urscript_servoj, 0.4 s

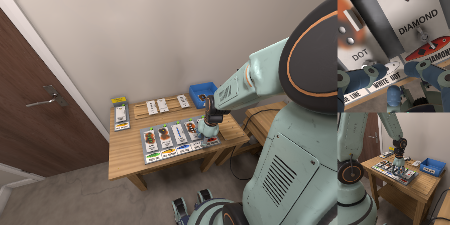R joints 12 6 135 4 30 134, 300 -68 39, 0 1 -100, -87 -50 0, 26, tips 0 -19 146, 20 12 147, -19 11 146. Torso joints 240. Base. Head -16 50. Camera 48 189 621, 62 -18 -77, -28 -96 0
servoj([0.2146, 0.1116, 2.3485, 0.0775, 0.5270, 2.3370])
rq_move(208)
set_thumb([0.000, -0.019, 0.146])
set_index([0.020, 0.012, 0.147])
set_middle([-0.019, 0.011, 0.146])
set_torso([0.240])
set_base([0.000, 0.000, 0.0000])
set_head([-0.2787, 0.8724])

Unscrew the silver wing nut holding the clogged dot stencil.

servoj([0.1659, 0.1437, 2.2911, 0.0537, 0.5487, 2.4101])
rq_move(203)
set_thumb([0.000, -0.022, 0.146])
set_index([0.020, 0.011, 0.147])
set_middle([-0.019, 0.011, 0.147])
set_base([0.000, 0.000, 0.0001])
set_head([-0.2806, 0.8701])
